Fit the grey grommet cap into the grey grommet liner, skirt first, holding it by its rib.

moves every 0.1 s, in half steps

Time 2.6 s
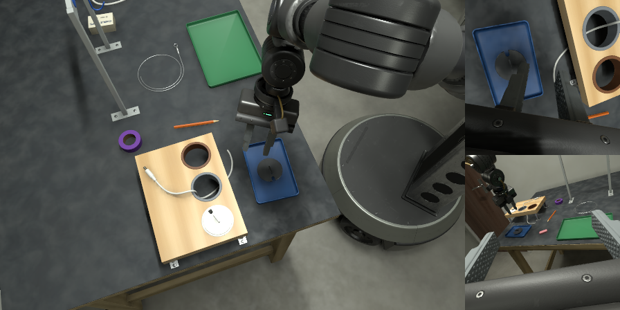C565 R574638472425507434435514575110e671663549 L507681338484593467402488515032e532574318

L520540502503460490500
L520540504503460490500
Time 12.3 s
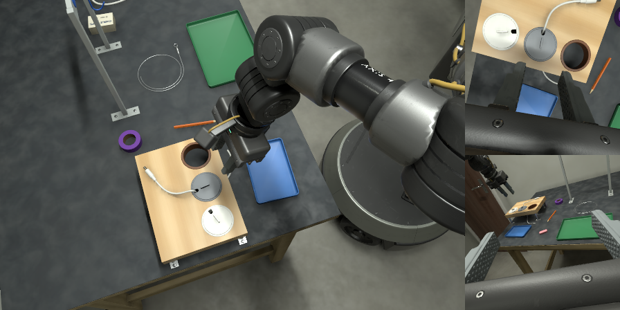C565 R574638472425507434435514575110e671663549 L490662325467594493460493591040e552580287

hold
hold
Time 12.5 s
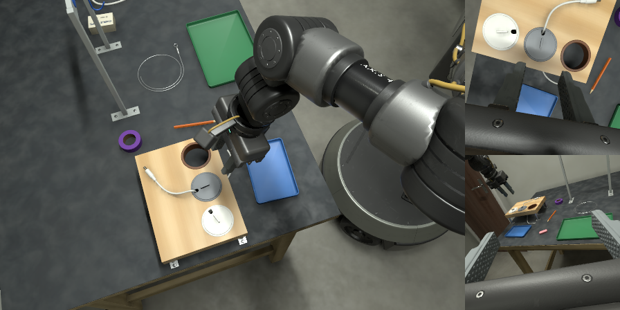C565 R574638472425507434435514575110e671663549 L490662325467594493460493591040e552580287

hold
hold
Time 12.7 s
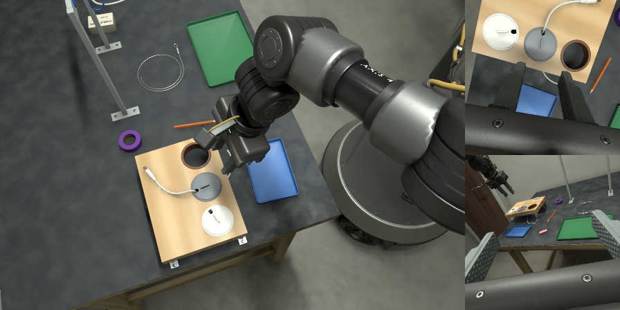C565 R574638472425507434435514575110e671663549 L490662325467594492460493591040e552580287

done
